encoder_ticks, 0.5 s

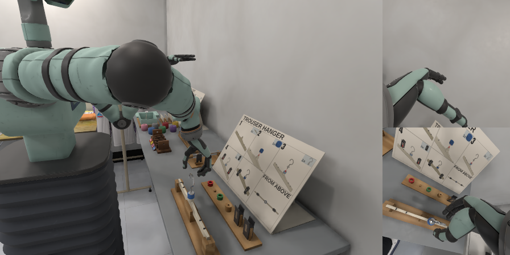R joints 81 66 -94 116 92 -79 115, 406 -210 191, -35 12 -93, 88 -30 -37, 36, tips 13 15 104, 18 64 105, 3 64 105. L joints 28 8 8 134 39 -77 109, 490 177 508, 64 -77 5, -76 -64 -10, 81, tips 13 10 103, 18 -89 104, 3 -89 105. Torso joints 444. Base. Camera 233 -756 539, 27 90 -34, 96 -28 2
2964,2796,980,3372,3094,1150,3353,36,13,15,104,18,64,105,3,64,105,2369,2138,2138,3571,2488,1172,3285,81,13,10,103,18,-89,104,3,-89,105,444,0,0,2048

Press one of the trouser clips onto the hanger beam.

2885,2869,1023,3319,2855,1309,3133,36,12,15,104,18,64,105,3,64,105,2369,2138,2138,3570,2488,1173,3285,81,13,10,103,18,-89,104,3,-89,105,444,0,0,2048
